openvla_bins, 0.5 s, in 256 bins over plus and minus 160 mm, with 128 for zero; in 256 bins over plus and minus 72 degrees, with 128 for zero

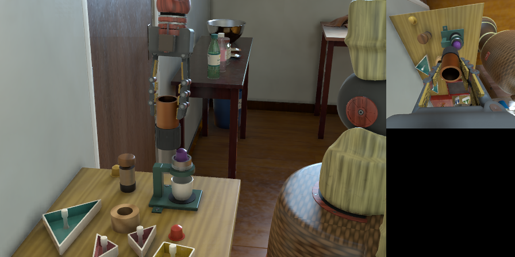R -57 -47 1140, -6 98 18, 98 10 -20, 50. Camera 646, 0 -92 -39

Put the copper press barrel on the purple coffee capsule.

152 141 142 128 133 129 78
